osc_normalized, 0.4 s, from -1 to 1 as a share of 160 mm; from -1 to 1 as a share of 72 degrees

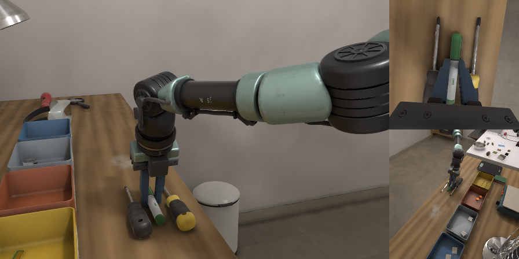R 493 -222 916, 1 -36 -93, -100 -2 0, 16. Camera 618 420 1262, -30 -90 -30, -95 32 0

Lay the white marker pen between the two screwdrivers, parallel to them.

[0.001, 0.002, -0.003, 0.000, 0.000, 0.000, 0.29]
